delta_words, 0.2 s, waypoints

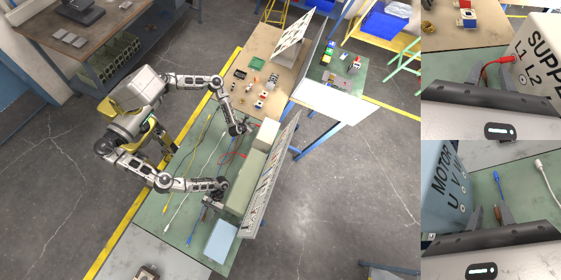R 34 1105 77, -37 56 -74, -89 0 45, 35. L 326 1104 644, 64 56 53, 64 0 -77, 36. Base. Camera 1154, 5 90 43, 100 -5 0

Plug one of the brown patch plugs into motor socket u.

R left 4 down 6 away 4 close 10 L right 0 cw 1 B500500500
